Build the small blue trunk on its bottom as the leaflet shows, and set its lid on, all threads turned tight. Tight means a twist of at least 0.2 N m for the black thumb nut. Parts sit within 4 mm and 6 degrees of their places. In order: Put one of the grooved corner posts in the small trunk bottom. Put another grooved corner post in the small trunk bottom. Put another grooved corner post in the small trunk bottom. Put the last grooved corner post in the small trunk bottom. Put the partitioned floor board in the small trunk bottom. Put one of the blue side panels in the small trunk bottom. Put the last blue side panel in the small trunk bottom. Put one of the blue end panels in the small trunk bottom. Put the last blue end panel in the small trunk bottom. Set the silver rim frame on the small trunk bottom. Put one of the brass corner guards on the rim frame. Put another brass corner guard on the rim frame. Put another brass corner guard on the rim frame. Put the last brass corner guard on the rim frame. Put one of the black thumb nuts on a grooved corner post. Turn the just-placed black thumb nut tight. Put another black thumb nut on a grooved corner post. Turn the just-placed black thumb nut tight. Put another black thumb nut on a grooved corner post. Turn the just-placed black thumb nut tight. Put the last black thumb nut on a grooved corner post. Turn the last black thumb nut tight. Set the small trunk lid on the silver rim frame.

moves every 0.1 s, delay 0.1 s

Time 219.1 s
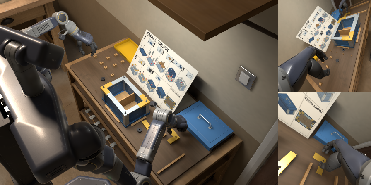C550 R547791433496600497582505557034t515522624i524571625m506572625r490540565l479539559e500760349 L432752534500600500400500507033t515478624i524430625m506429625r490460566l479461560e348702489

hold
Rm500499500r500501501
R499500498
R499502498
R500505499
R500509499
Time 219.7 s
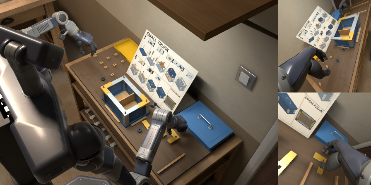C550 R547791433496600497582505557034t515522625i524571626m506571625r490540566l479539560e500760349 L432752534500600500400500507033t515478624i524430625m506429625r490460566l479461560e348702489

R499512499
R499512498
R499511498501500499500
R499508498
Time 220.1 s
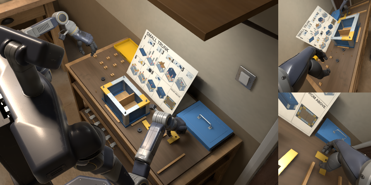C550 R547797433496600497582505557034t515522625i524571626m506571625r490540566l479539560e497762349 L432752534500600500400500507033t515478624i524430625m506429625r490460566l479461560e348702489

R500505498
hold
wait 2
Rt500505500i500494500m500495500
hold
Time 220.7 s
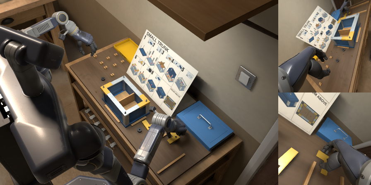C550 R547799433496600497582504557034t515522625i524571626m506571625r490540566l479539560e496762348 L432752534500600500400500507033t515478624i524430625m506429625r490460566l479461560e348702489

Rt500505500m500495500
Rm500499500
Rt500507498i499496499m500497499r500500498l500500498
Rt501511497i499494498m500496498r500500497l501500497
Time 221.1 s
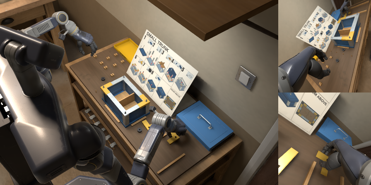C550 R547799433496600497582504557024t515527624i524565626m506566625r490540566l478539560e496762348 L432752534500600500400500507033t515478624i524430625m506429625r490460566l479461560e348702489

Rt501511497m500495498
Ri499494499r500500497l501501497
Rt500506499r500500497
Rt499492502i501505501m500503502r500500502l500500502
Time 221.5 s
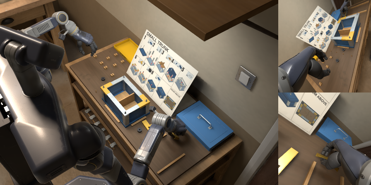C550 R547799433496600497582504557008t516538622i523560624m506562623r490540562l479540556e496762348 L432752534500600500400500507033t515478624i524430625m506429625r490460566l479461560e348702489

Ri501505501r500499503l500500502
hold
Rt500497501r500500502l500500502
hold
